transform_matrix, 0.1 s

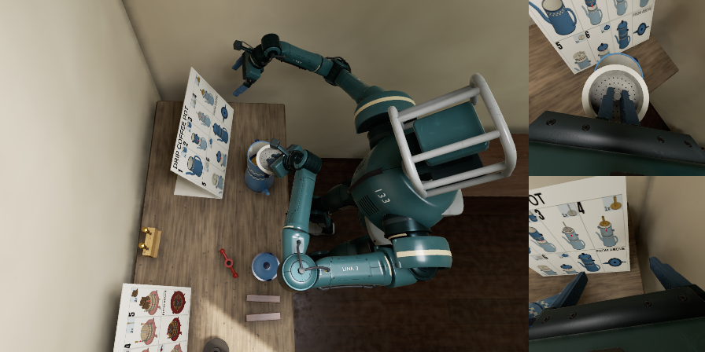R 510 -471 247, 57 2 -82, 3 -100 0, 110. L 387 -136 260, 39 -43 -81, -74 -68 1, 13. Base. Camera 487 318 1250, -7 -37 -93, -100 3 6
right matrix: 0.820 0.029 0.571 0.510 0.022 -1.000 0.020 -0.471 0.571 -0.004 -0.821 0.247; gripper: 0.110
left matrix: 0.552 -0.737 0.391 0.387 -0.596 -0.676 -0.432 -0.136 0.582 0.006 -0.813 0.260; gripper: 0.013
base: 0.000 0.000 0.000

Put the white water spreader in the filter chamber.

right matrix: 0.821 0.029 0.571 0.510 0.021 -1.000 0.020 -0.471 0.571 -0.005 -0.821 0.247
left matrix: 0.559 -0.736 0.381 0.391 -0.607 -0.677 -0.417 -0.141 0.565 0.002 -0.825 0.261; gripper: 0.000
